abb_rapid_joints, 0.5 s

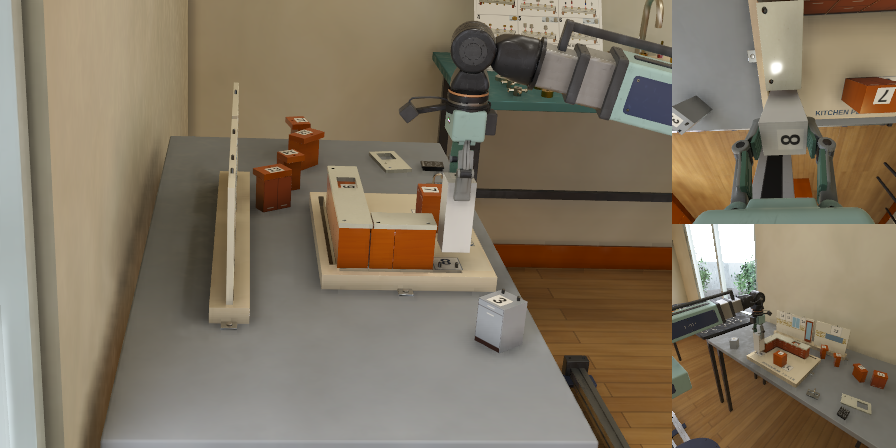R joints 10 101 35 33 0 -100 -10, 563 -91 137, 0 0 -100, 1 -100 0, 49. Torso joints 662. Camera 896 1551 717, -8 -93 -37, -100 6 5
MoveAbsJ [10.0,100.7,35.3,33.5,-0.2,-100.4,-10.4], vmax, fine, tool0;
g_MoveTo 49.3;
Set_torso [662.4];

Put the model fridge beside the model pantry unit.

MoveAbsJ [9.7,97.7,37.4,35.5,-0.2,-97.5,-10.2], vmax, fine, tool0;
g_MoveTo 39.5;
